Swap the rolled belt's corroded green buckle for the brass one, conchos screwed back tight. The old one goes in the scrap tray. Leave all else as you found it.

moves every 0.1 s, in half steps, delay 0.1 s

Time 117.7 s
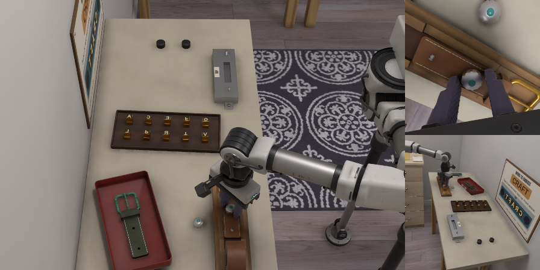C550 R522793437500600500423500564032e607727405

R500500500500374500500e501504498
R500500500500374500500e501504498
R500500500500382500495e500502500
R500500500500424500500
R500500500
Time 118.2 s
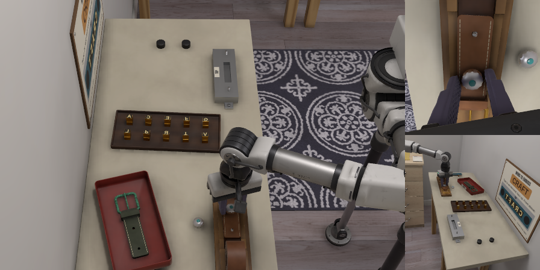C550 R522793437500600500407500462032e607727405

R500500500500494500500
R500500500500500500495
R500500500
R500500500500508500495
R500500500500546500500
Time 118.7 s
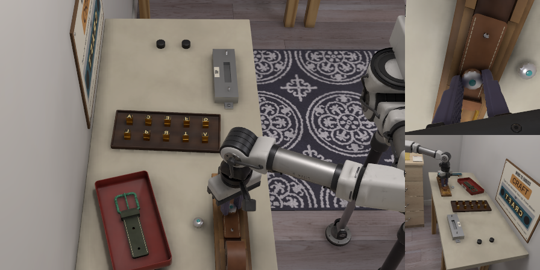C550 R522793437500600500413500450025e607727405

R500500500500590500495
R500500500500614500500
R500500500500618500500e495538490
R500500500500618500500
R500502500500620500500
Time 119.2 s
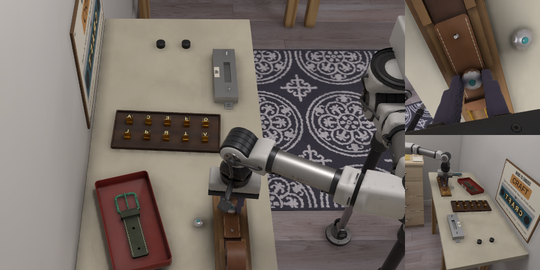C550 R522793437500600500400500509025e607733404

R500502500500620500500
R500502500500620500500
R500502500499620502500
R500502500499620502500
R500502500500620500500
